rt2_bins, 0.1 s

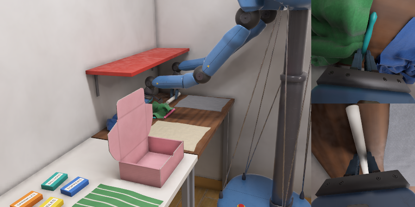R 680 -148 21, 14 1 -99, -98 -10 -14, 26. L 691 262 21, 34 4 -94, -11 99 0, 13. Base. Camera -294 1677 642, 50 -81 -31, -86 -51 -5

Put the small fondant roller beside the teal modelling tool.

0 128 128 129 128 127 128 252 128 128 129 128 128 128 255 128 128 128
